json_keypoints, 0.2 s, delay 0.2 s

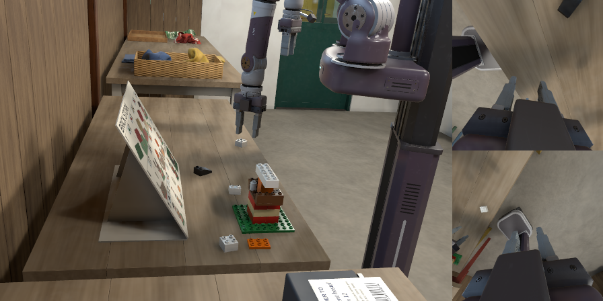R 285 -363 323, 0 0 -100, -33 -94 0, 37. L 353 -2 101, 0 1 -100, 97 -23 0, 47. Base. Camera 142 1306 525, 19 -92 -35, -97 -23 7
{"right": {"points": [284.7, -362.4, 442.6, 294.9, -335.8, 322.5, 275.7, -389.9, 322.6]}, "left": {"points": [352.7, -2.8, 221.4, 385.8, -9.8, 101.4, 320.2, 5.6, 101.3]}, "base": [0.0, 0.0, 0.000]}

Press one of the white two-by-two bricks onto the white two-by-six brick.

{"right": {"points": [284.7, -362.8, 442.4, 294.9, -336.0, 322.4, 275.7, -390.1, 322.4]}, "left": {"points": [381.5, -96.9, 193.4, 412.5, -110.2, 73.4, 350.7, -83.4, 73.3]}, "base": [-0.2, -0.2, 0.000]}
